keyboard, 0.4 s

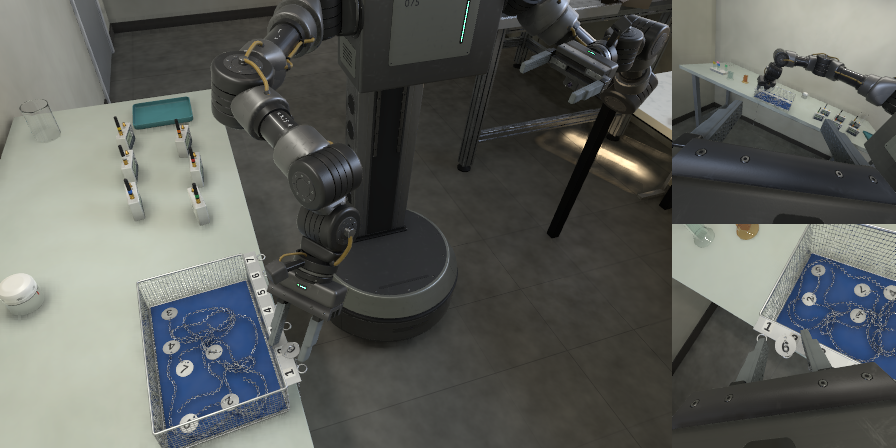R -71 657 411, -30 81 -51, -86 0 51, 46. L 414 429 851, -84 7 -54, -55 -10 83, 110. Camera 1534, 0 69 72, 100 0 0

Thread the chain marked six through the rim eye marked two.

R> d1 r39 w9 k1 q3 j1
